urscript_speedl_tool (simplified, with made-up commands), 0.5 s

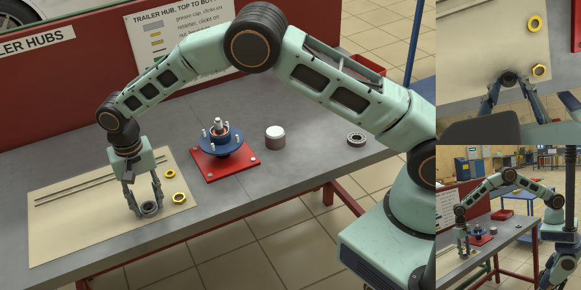R -275 735 714, -1 100 0, 93 1 37, 46. Base. Camera 1619, -8 62 78, 99 13 0

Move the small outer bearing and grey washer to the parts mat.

speedl(in_tool([-0.001, 0.000, 0.001, 0.00, 0.00, 0.00]), a=5)
rq_move(133)
set_base([0.000, 0.000, 0.000])
